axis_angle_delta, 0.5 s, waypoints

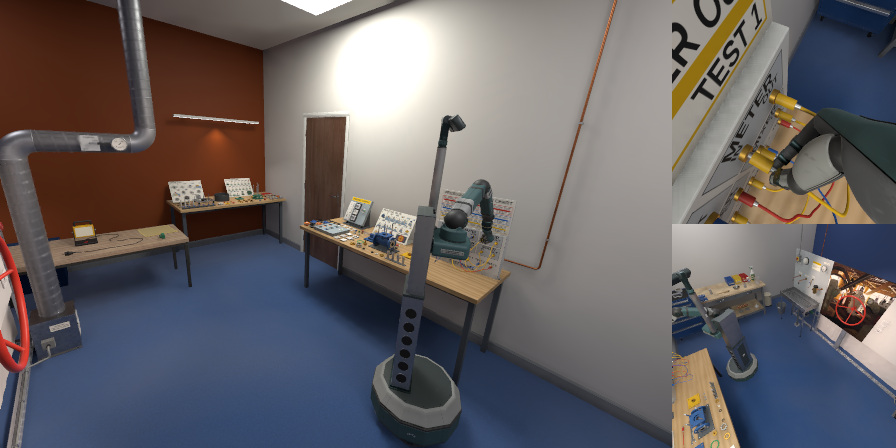R 339 622 1057, -32 65 -69, 66 -37 -65, 0, tips 11 36 125, 17 52 126, 7 45 63. Base. Camera -129 -1583 1711, -28 92 -28, 95 31 5

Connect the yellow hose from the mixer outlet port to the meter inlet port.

position: 0.6 1.5 0.6; rotation: 0.98 -0.18 -0.06 0.7; gripper: 0.0; thumb: 0.6 1.7 -0.6; index: 0.3 -1.6 -0.6; middle: 0.0 0.0 0.0
base: 0.0 0.0 0.0
